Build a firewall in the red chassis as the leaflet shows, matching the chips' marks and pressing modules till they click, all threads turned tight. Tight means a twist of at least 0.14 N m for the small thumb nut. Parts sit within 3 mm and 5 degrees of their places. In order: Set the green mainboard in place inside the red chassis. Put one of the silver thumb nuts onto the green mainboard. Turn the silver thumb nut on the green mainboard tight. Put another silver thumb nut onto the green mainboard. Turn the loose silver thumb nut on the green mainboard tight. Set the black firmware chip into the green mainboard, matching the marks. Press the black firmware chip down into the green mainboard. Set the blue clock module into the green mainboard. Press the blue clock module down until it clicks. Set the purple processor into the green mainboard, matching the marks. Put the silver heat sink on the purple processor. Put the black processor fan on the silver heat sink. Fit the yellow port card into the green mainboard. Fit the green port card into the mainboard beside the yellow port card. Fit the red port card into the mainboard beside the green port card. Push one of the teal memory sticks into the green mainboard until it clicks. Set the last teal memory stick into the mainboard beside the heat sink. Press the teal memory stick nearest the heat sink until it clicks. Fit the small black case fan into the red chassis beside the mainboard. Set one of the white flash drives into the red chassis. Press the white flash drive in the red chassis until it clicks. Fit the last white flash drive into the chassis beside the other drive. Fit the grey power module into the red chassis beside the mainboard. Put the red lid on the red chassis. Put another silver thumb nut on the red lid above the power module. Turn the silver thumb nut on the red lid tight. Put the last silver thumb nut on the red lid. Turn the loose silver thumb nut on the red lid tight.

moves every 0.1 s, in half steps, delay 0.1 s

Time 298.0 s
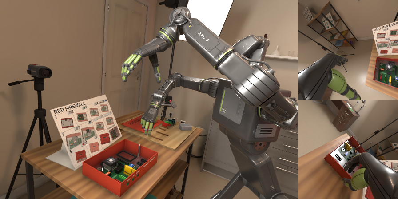C515 R514608492489599498467494406020t514529625i524564625m507565625r490540566l479539559e561542581 L497522405500600500597500523096t515512623i521394624m504394625r487393622l472396602e573513369

R546502610504500504500
R544500609503502506500
R544498609502504504500
R544498609503506503500
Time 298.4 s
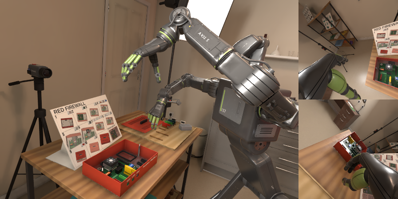C515 R524608517485599499465494406020t514529625i524564625m507565625r490540566l479539559e586543594 L497522405500600500597500523096t515512623i521394624m504394625r487393622l472396602e573513369

R544498609504508504500
R541500609504510504500e618504511
R541500609504510504500e615510502
R543498607504512504500
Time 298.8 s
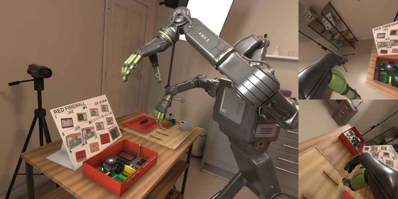C515 R532608541482598503459495409020t514529625i524564625m507565625r490540566l479539559e613544597 L497522404500600500597500523096t515512623i521394624m504394625r487393622l472396602e573513369

R544498609503512503500
R544498609503510503500
R543498607504510504500e580512478
R543500607504508504500e567518477
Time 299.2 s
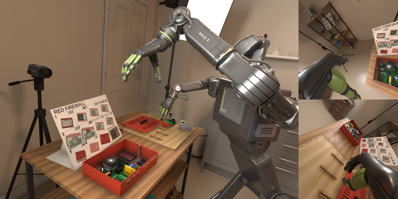C515 R542608565479598507452495413020t514529625i524564625m507565625r490540566l479539559e633545593 L497522405500600500597500523096t515512623i521394624m504394625r487393622l472396602e573513369

R541508606504506504500e551520479
R540520602504506504500e535522483
R535536586
R527548565503502503500
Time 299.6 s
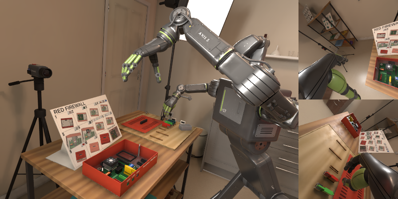C515 R550613587476597509448495414020t514529625i524564625m507565625r490540566l479539559e642550589 L498521405500600500597500523096t515512623i521394624m504394625r487393622l472396602e573513369

R519552544
R511548524503500500500
R505534507
hold
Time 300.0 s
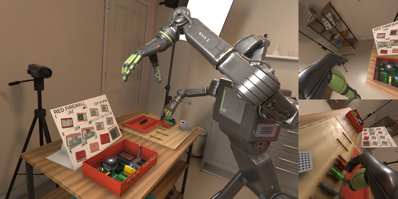C515 R552623593476596510448496414020t514529625i524564625m507565625r490540566l479539559e641555589 L498522405500600500597500523096t515512623i521394624m504394625r487393622l472396602e573513369

R503500500
hold
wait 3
R501498496
hold
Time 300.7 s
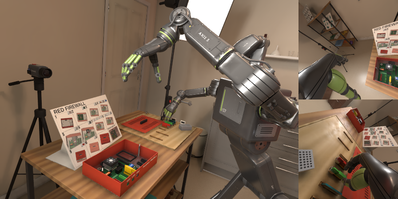C515 R552624593476596511448496414020t514529625i524564625m507565625r490540566l479539559e641555589 L498522405500600500597500523096t515512623i521394624m504394625r487393622l472396602e573513369

R501496496
hold
hold
R501510501
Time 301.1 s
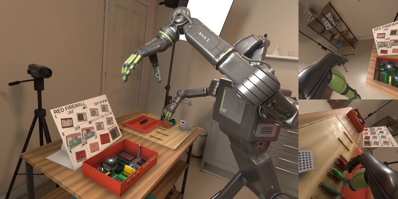C515 R552624593476596511448496414020t514529625i524564625m507565625r490540566l479539559e641554589 L498522405500600500597500523096t515512623i521394624m504394625r487393622l472396602e573513369

R503522503
R501526501
R501522499
R501512499
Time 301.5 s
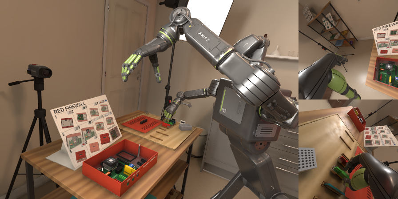C515 R552628594476596510448496415020t514529625i524564625m507565625r490540566l479539559e640557589 L498522405500600500597500523096t515512623i521394624m504394625r487393622l472396602e573513369

hold
hold
Rt501507500i500496500m500495500
hold
Rt500507500i500495500m500495500
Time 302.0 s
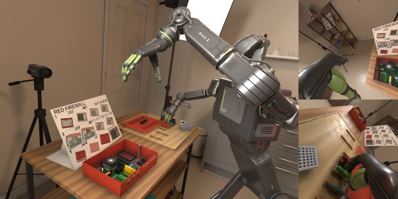C515 R552630594476596511448496415015t515532625i524563625m507562625r490540566l479539559e640557589 L498522404500600500597500523096t515512623i521394624m504394625r487393622l472396602e573513369

Ri500495500m500495500
Ri500499500m500499500
Rt501513495i499495498m499494497r500500499l500501499
Rt503524490i498491496m499491495r500500497l500500497
